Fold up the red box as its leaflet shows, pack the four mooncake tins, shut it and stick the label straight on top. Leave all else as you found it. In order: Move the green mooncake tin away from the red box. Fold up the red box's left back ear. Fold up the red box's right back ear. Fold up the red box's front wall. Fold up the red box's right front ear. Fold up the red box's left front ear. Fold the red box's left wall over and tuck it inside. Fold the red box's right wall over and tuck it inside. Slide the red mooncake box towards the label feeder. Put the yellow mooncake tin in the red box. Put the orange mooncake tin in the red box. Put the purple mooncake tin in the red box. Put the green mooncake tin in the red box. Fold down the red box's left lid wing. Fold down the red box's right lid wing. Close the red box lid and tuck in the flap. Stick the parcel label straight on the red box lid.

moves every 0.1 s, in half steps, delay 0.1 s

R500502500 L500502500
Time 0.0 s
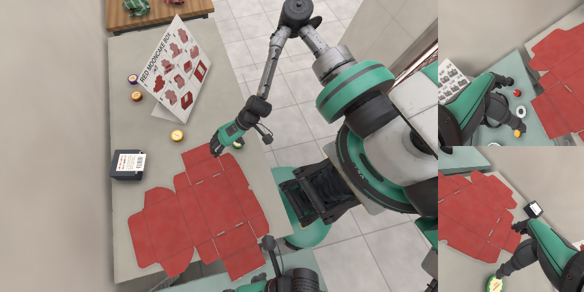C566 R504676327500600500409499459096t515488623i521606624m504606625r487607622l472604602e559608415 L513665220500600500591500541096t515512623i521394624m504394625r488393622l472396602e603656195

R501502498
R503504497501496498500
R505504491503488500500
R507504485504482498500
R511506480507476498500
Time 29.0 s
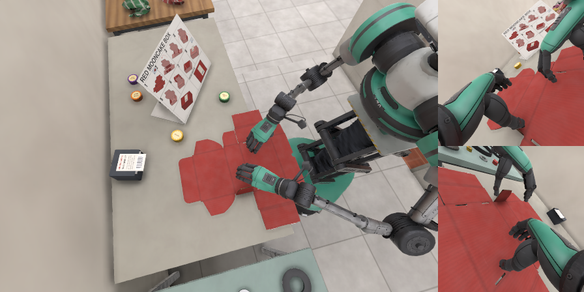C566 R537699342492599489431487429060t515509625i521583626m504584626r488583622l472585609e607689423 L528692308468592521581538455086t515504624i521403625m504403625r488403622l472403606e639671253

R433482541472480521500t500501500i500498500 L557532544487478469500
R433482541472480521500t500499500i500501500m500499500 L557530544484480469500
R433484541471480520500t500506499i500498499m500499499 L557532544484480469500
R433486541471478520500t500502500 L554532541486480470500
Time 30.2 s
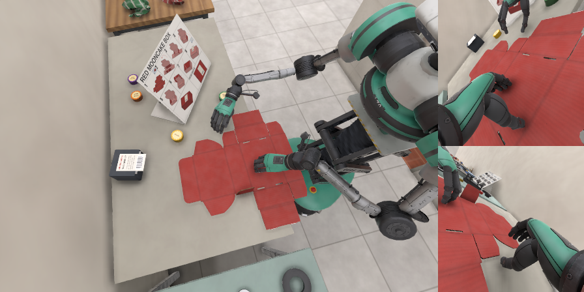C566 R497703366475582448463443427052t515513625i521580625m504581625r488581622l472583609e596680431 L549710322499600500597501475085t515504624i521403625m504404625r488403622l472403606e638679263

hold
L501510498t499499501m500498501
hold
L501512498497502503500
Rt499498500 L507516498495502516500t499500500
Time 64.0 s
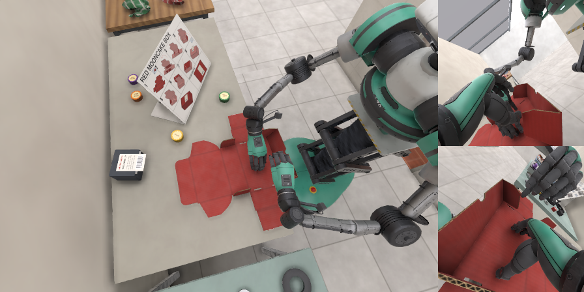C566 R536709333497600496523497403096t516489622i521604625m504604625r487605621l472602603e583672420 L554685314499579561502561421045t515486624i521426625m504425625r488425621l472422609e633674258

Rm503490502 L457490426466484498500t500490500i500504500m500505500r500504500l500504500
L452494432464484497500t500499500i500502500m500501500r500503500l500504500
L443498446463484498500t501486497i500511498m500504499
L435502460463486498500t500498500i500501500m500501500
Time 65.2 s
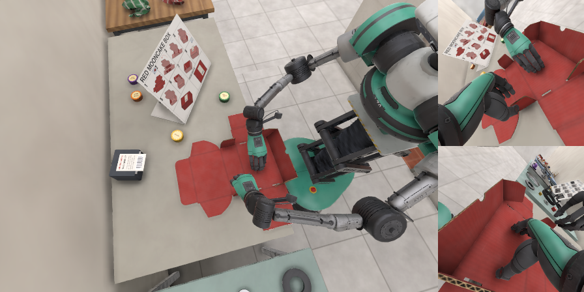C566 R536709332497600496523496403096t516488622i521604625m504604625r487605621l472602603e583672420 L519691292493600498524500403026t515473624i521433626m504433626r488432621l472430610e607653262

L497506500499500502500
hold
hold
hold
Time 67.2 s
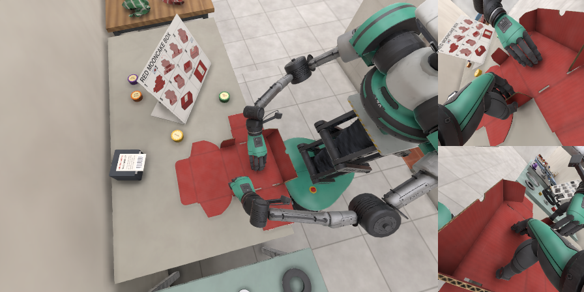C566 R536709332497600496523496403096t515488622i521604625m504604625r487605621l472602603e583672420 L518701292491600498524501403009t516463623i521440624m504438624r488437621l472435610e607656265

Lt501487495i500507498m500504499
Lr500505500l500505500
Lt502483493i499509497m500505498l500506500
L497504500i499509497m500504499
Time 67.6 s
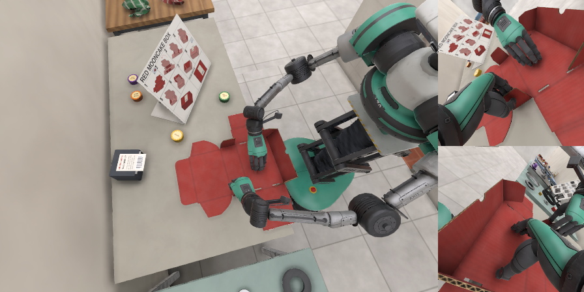C566 R536709332497600496523496403096t515488622i521604625m504604625r487605621l472602603e583672420 L518701292491600498524501403000t516456620i521443624m504441624r488439621l472437610e607656265

Lt502486494i499511496m500505499r500502500
Li500512496r500504499l500502500
Lt502485494l500502500
L498504499498498506500t502484493i499512496m501505498l500503500
L507502501493498518500t502483492i499512495m501505498e538516466
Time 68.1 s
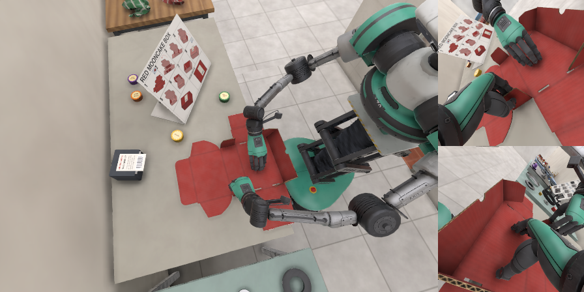C566 R536709332497600496523496403096t515488622i521604625m504604625r487605621l472602603e583672420 L518701292491600498524501403000t516456621i521444624m504443624r487442622l472442610e607656265

L516500500492500529500i499513495m501506498
L520500504491500536500m500506498r501504499l501501500
L522502505491500536500
L523504506491500536500
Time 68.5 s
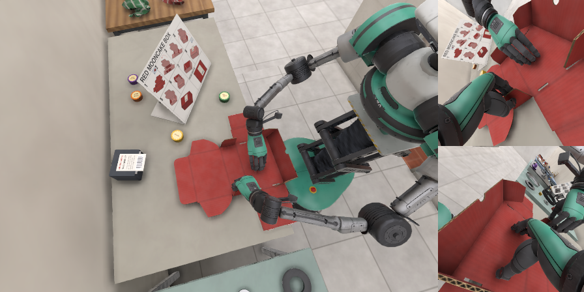C566 R536709332497600496523496403096t516488622i521604625m504604625r487605621l472602603e583672420 L520700293474596493524500403000t516456621i522444624m504443624r487442622l472444610e616661258

L523506503491500536500t502481492i498513495m500506497l500501500
Rm502490503 L523508503491500536500
L525510505491500534500
L528512507491500526500t504480490i500514494m501507497r500504498l500501500
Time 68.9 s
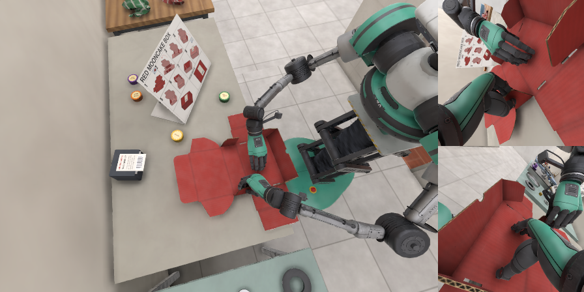C566 R536709332497600496523496403096t516488622i521604625m505604625r487605621l472602603e583672420 L524700294450586488524500403000t515457622i520445624m504443625r488443622l473445610e630665252

L529514508495500519500
Rm500490502 L531516510498500509500
L532522508
L532526508501500493500t506479490r500502500
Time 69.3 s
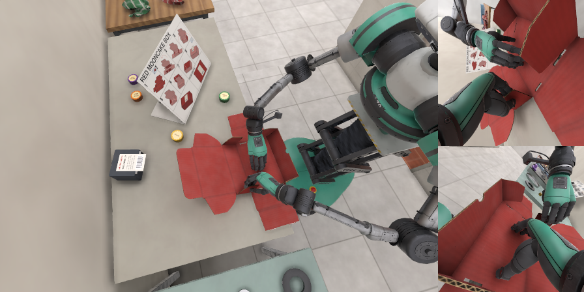C566 R536709333497600495523496403096t516489622i521604625m505604626r487605621l472602603e583672420 L528699295437576485524501403000t514457622i520445624m504444624r488443621l473446610e639666248

L531530507502500488500
Rm500490501 L528536507503500487500
L526540506503500487500t509479490i500515494
L523544503503500484500
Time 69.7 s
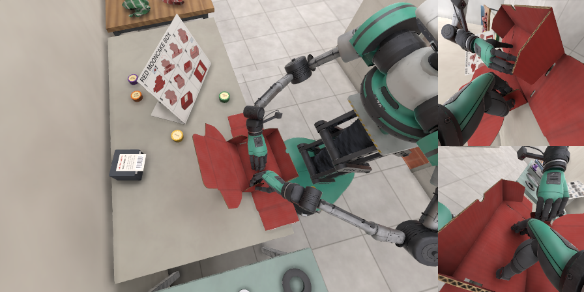C566 R537709333497600495524496403096t515489622i521604625m505604626r487605621l472602603e583672420 L534701297439578485524501403000t512456622i520444625m504444624r487444622l472446610e643666247

L517544501503500484500r500502499l500502499
hold
Lt506481491i498517492r501503499
L498520496
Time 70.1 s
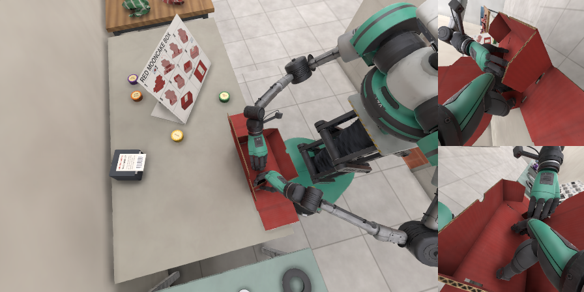C566 R537709333497600496524497403096t515489622i521604625m504604625r487605621l472602603e583672420 L538705298444582487524501403000t516455621i522443625m505444624r487445621l472447609e644667247

hold
hold
Rm500489502
hold
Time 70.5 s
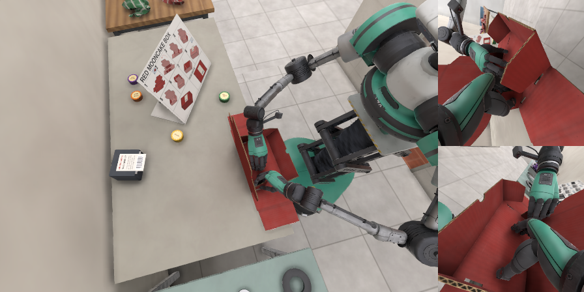C566 R537709333497600496524497403096t515489622i521604625m504604625r487605621l472602603e583672420 L539705298444582487524501403000t516455621i518443625m505445624r488446621l472447609e644667247

hold
Li502518492r500501500l501499500
Rt503505501
hold
L495516496
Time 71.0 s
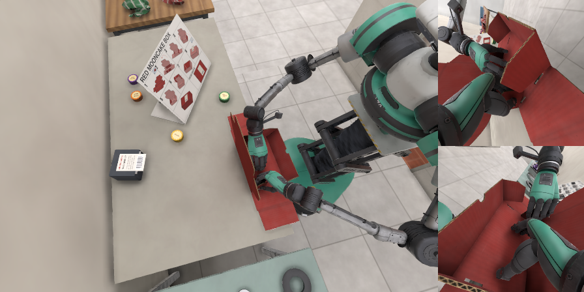C566 R537709333497600496524497403096t515489622i521604625m504604625r487605621l472602603e583672420 L538705298444582487524501403000t518456622i524444625m505445624r488446621l473446609e644666247

R499534507 L497518497
R497534507 L498522499
R495534509504502498500 L500526497
hold
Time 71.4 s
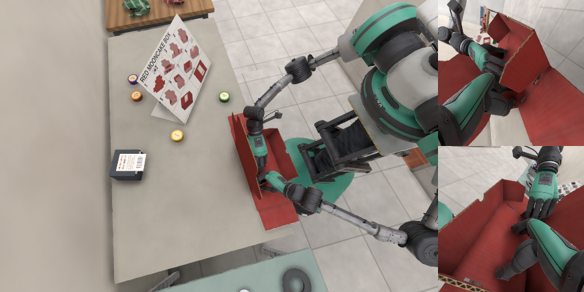C566 R536709333497600496524497403096t516489622i521604625m505604625r487605621l472602603e582672419 L539706298444582487524501403000t518456622i524444625m505445624r488446621l473446609e644667247

L497520497
hold
Rt502505501
hold
hold
Rm499488502
Lt502480491m500504499
hold
Rm498487502
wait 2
L495514496t502480490i495519491
L495510496
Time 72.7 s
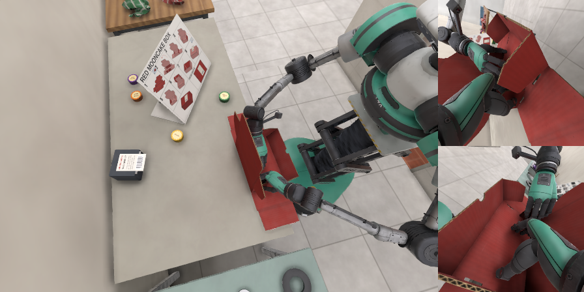C566 R536709333497600496524497403096t516489622i521604625m505605625r487605621l472602603e583672420 L539706298444582487524501403000t518456622i524444625m505445624r488446621l473446609e645667247

L495510496500500497500
hold
Rm497486502 L497514500
Rm497486503
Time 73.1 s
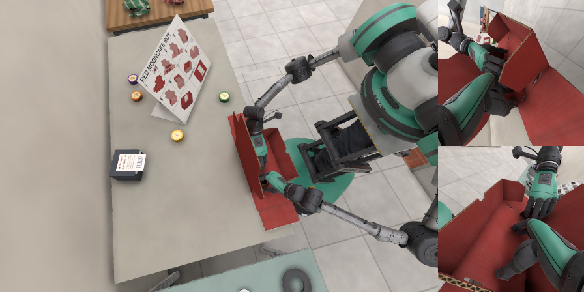C566 R536709333497600496524497403096t516489622i521604625m505605625r487605621l472602603e583672420 L539706298444582487524501403000t519458622i528446625m505446624r488446621l473446609e645666246

hold
Li492518491
Rt501505501
hold
Lt505479490i501517492
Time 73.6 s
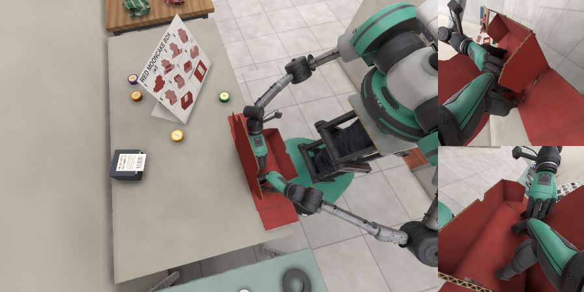C566 R536709333497600495524496403096t516489622i521604625m504604626r487605621l472602603e583672420 L539706298444582487524501403000t516457622i519444625m504445625r488446621l473446609e645667246

Rm498486501
hold
Li498519491r499500500
R497524507
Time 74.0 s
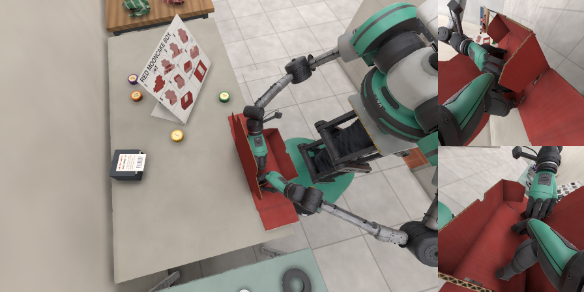C566 R536709333497600495524496403096t515489622i521604625m504603625r487605621l472602603e583672420 L539706298444582487524501403000t517457622i523444625m505445625r488446621l473446609e645666246

R497500507505500497500t501503500i500502499m498492502r500502500l500502499
R497474507503500500500t500514504i500494501m500491501r500495500l500497502
R495454509501502511500t499516503i500488501m502490500r500489500l500492504 Lr501504499
R497446510499502520500t499516502i500486501m502490499r500488500l500491504
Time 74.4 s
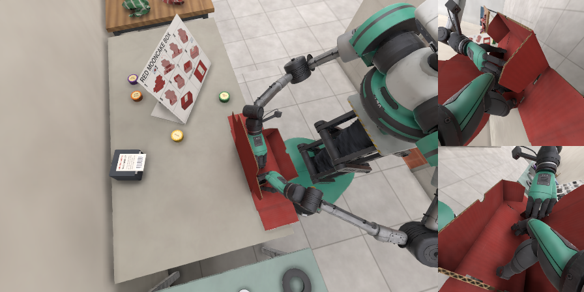C566 R536707334498600497524498403090t516494623i521603625m502595627r487605621l472603603e582671420 L539706298444582487524501403000t517457622i523444625m505445625r487446622l473446609e645667246

R497448516498502524500t499509499i500489500m501489499r500488500l501491504
R498452519495502525500t500505499i500490500m500488500r500487500l501492503
R498458522495500525500t500506500i500490500m500488500r500488500l500489502
R501464524495500525500t500509500i500489500m500488500r500488500l500487501
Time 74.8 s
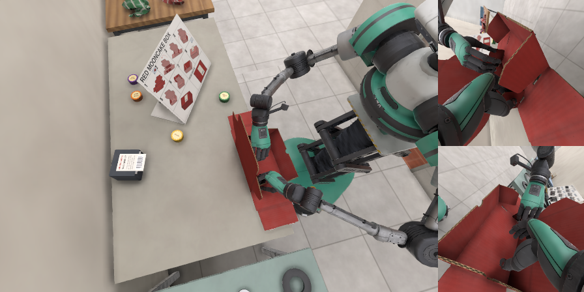C566 R535695337482598495523500403060t515510625i521587626m504582626r487588621l473592608e582670427 L539706298444582487524501403000t517457622i523444625m505445625r488447622l473446609e645666246

R503468528495500525500t500510500i500489500m500494500r500488500l500490500
R505472532493500525500t500509500i500493500m500496500r500493500l500491499
R507478536493500525500t500502500i500494500r500495500l500497500
R508486540493500525500t500503500r500497500l500496500
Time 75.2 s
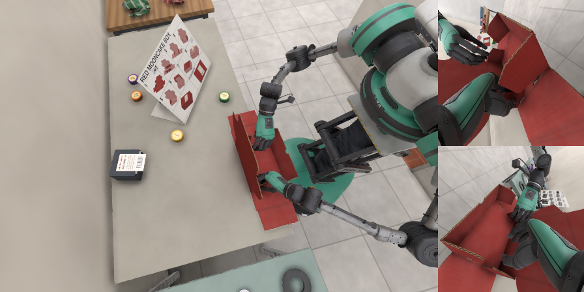C566 R535688342464593492523500403038t515520625i521574626m504572626r487574622l473577609e585669436 L539706298444582487524501403000t517457622i523444625m505445625r488447622l473446609e645666246

R509494543493500528500t501508498i500493499m500497499
R510504544493498528500t500501500i500499500m500500499r500499500l500499500
R510518542493498528500t500501500l500499500
R509534536493500525500i500502500m500501500
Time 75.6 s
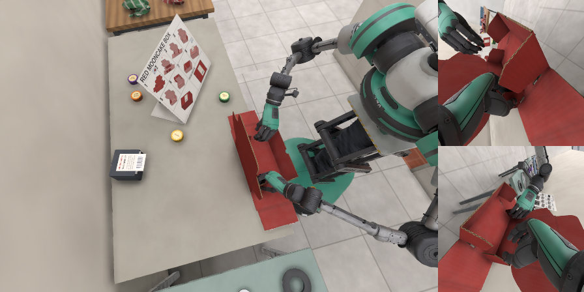C566 R537685350447584487523499403028t516526624i521568625m504569625r487571621l473574609e593669448 L539706298444582487524501403000t517457622i523444625m505445625r488447622l473446609e645666246

R507556523495500522500t500499500
R504570511496500517500
R500578503497500513500
R494572501497500510500
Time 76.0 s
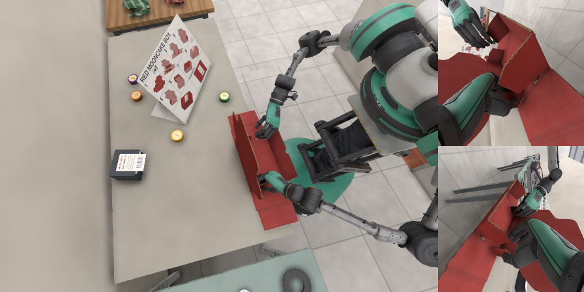C566 R538694355435574483524499403032t515523624i521570625m504570625r487571621l472573609e604669457 L539706298444582487524501403000t517457622i523444625m505445625r488447622l473446609e645666246

R483556496
R471540492
R465532489 Li497520490r500502499
R462528490t500504500i500496500m500496500r500496500l500496500
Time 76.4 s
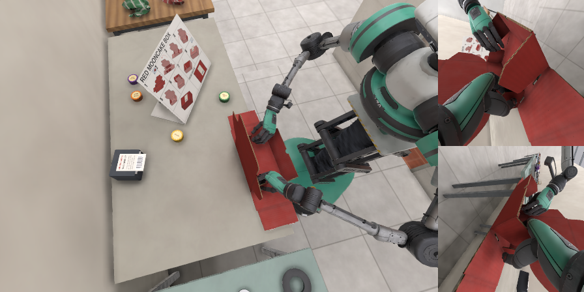C566 R534705355432571482524498403032t515523624i521570625m504570625r487571621l472573609e606672456 L539706298444582487524501403000t517457622i523444625m505445625r488447622l473446609e645666246

R462526490t500505500i500495500r500495500
R462524487498502499500m500496500r500495500l500495500
R467528483495506496500t500501500i500499500m500501500r500495500l500495500
R476530485497506495500t500509498i500497499m500499500
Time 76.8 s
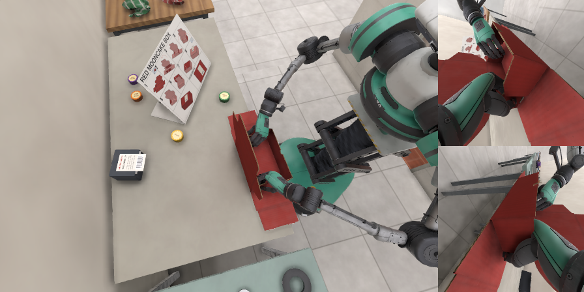C566 R527708352432571482523498403024t515527624i521565625m504566625r487567621l472569609e602674451 L539706298444582487524501403000t516457622i521444625m505445625r487447622l473446609e645666246

R484528495498504496500t502522493i500492498m500494498r500499500l500499500
R490526500501502498500t503530488i500490497m500491497r500501500
Rt502521491r500497500l500497500
Rt501510496i501493499r500495500l500495500
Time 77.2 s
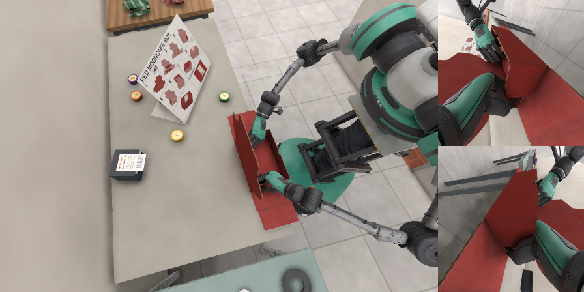C566 R525708350433572481521494402001t517544620i520558622m504561623r487564622l472566609e601675448 L539706298444582487524501403000t516457622i521444625m505445625r487446622l473446609e645667247

Rt500503499i501496500m500500501r500495500l500495500
Rr500497500
R495528506t501513494i500491497m500498500
R495530506t501515493i500490497
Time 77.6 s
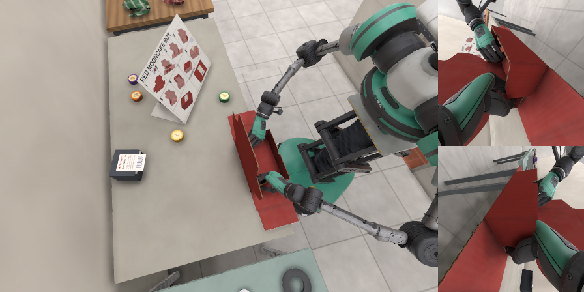C566 R524708350433572481520494402000t517544620i520557623m504559623r487559622l472561609e601675448 L539706298444582487524501403000t516457622i521444625m505445625r487446622l473446609e645667246

R495532506t501516493i500489497m501496499r500498500l500498500
hold
Rt502516493i501488497m500496499r500498500l500498500
R493534505m500496499r500498500l500498500 Lt505479490m500505497r501501500
Rt502517492i501487496
hold
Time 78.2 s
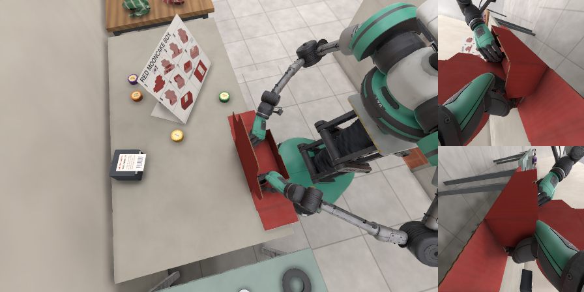C566 R524708350433571481521493402000t517545620i520557623m504556623r487556622l472558610e601675448 L539706298444582487524501403000t516457622i521444625m504445625r487446622l473446609e645667247

hold
R494536508 L496506499500500500500
hold
hold
hold
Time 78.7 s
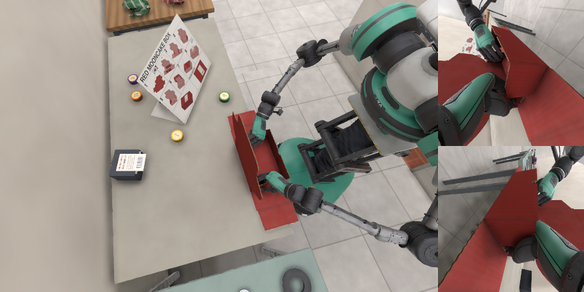C566 R524708350432571481520493402000t517544620i520557623m504556623r487556622l472557609e601675448 L539706298444582487524501403000t516457622i521444625m504445624r488446622l473446609e645667246

Lt503486494i499513494m500503498
Lt501497499i500503499m500501500r500501500
Lt500501500i500499500m500499500r500499500l500499500
Lt500501500i500499500m500499500r500498500l500498500
Lt500502500i500498500m500498500r500497500l500497500
Lt500502500i500498500m500497500r500497500l500497500
Lt500507501i500495500m500495500r500493500l500493500
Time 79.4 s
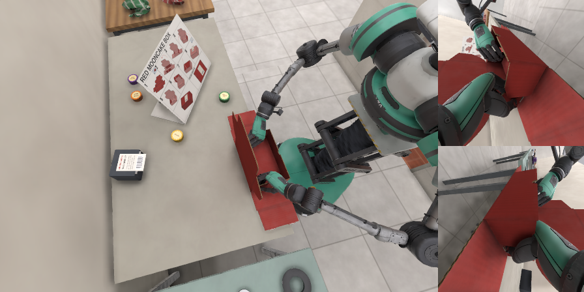C566 R524708350432571481520493402000t517544620i520557623m504556623r487556622l472557609e601675448 L539706298444582487524501403002t516459622i521442625m504443625r488443622l473444609e645667246

Lt500508501m500495500r500493499l500492500
Lt499507501l500493500
Lt499505501
L502496501500500497500t499506501i500496500m500496500r500496500l499495500
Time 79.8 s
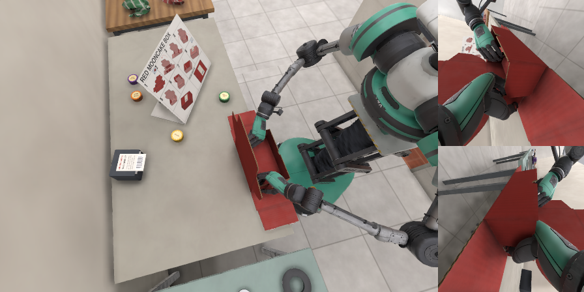C566 R524708350432571481520493402000t517544620i520557623m504556623r487556622l472557609e601675448 L539706298444582487524501403015t515467623i521437625m504437625r488436622l473435609e645667246

L521466506t500511501i500491500m500491500r500491500l499490500
L542438508501500498500t500515500i500486500m500486500r500488500l500487500
L552428506506502499500t500516500i500484500m500484500r500487500l501487500
L548438498513502497500r500489500
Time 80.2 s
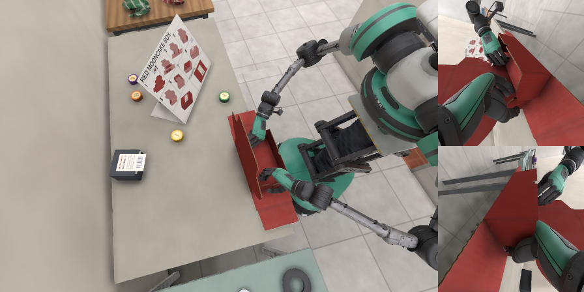C566 R524708350432571481521493402000t517544620i520557623m504556623r487556622l472557609e601675448 L546697299444582487524501403039t515480624i521426625m504426625r488426622l472424609e648664244

L537456489525502495500l500495500
L530472483535502492500t500503500l499496500
L526482477539502490500
L524488473540502492500
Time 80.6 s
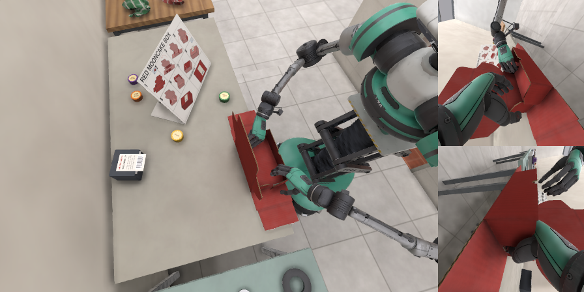C566 R524708350432571481520493402000t517544620i520557623m504556623r487556622l472557609e601675448 L554688297447585503523518404055t515488624i521418625m504418625r488417622l473416609e656655238

L525494469540500492500
L529502464539498493500
L534512458537492499500
L539524452536484503500
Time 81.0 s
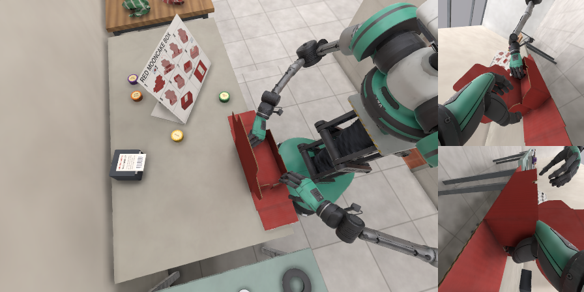C566 R524708350432571481521493402000t517544620i520557623m504556623r487556622l472557609e601675448 L561686292451583526525542413056t515489624i521418625m504418625r488417622l472415609e666651236

L544532446536480503500
L547538443534480502500
L547542443534480502500e574552561
L545544444534480502500e563548562
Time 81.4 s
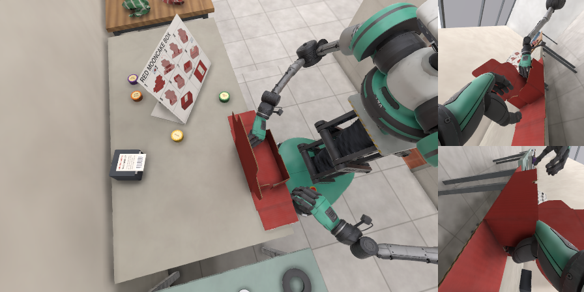C566 R524708350432571481520493402000t517544620i520557623m504556623r487556622l472557609e601675448 L571690282444573539533563430056t515489624i521418625m504418625r488417622l472415609e682657243

L545542444536480503500e553552571
L546542447536480503500e542558578
L543540450536482503500e530558581
L538548456533482504500e514556578
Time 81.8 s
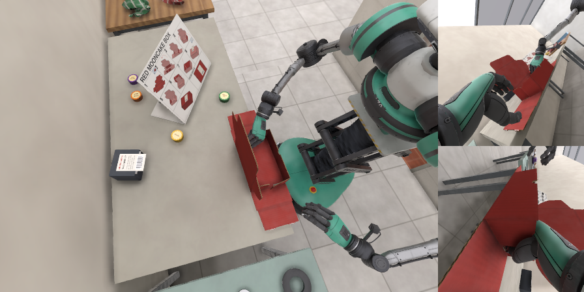C566 R524708350432571481520493402000t517544620i520557623m504556623r487556622l472557609e601675448 L580696271435560547539579453056t515489624i521418625m504418625r488417622l472415609e694668257

L529558464531486507500e495556573
L519572477528490510500e473558565
L505586491520496514500
L493594505514500514500
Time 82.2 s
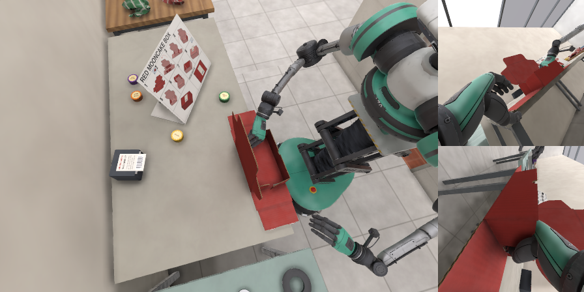C566 R524708350432571481520493402000t517544620i520557623m504556623r487556622l472557609e601675448 L586707264427545552537589474056t515489624i521418625m504418625r488417622l472415609e693679271

L487596510511502514500
L481588513510500513500
L468564520508500509500
L453536529505500504500
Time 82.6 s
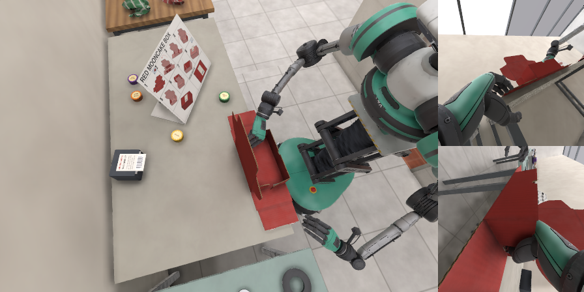C566 R524708350432571481520493402000t517544620i520557623m504556623r487556622l472557609e601675448 L584723266423533555527595481056t515489624i521418625m504418625r488417622l472415609e680688277

L443508529
L445484523498498496500
R495536506 L458458510495498493500e522494495
L472438500492500488500t500499500i500501500m500501500r500501500l500501500
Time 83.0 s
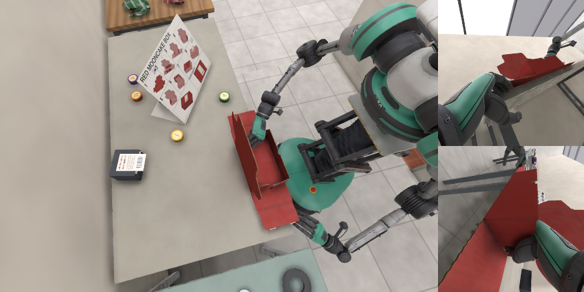C566 R524708350432571481520493402000t517544620i520557623m504556623r487556622l472557609e601675448 L574723271423532555526595482056t515489624i521418625m504418625r488417622l472415609e672690279

L475426495489504486500m500501501
L474424500488510483500t500498500m500500501r500502500l500502500
L465428508488516483500t501491500i500504500m500501500
L457432514487518481500t501484498i500508499m500503499r500502500l500502500e494468438
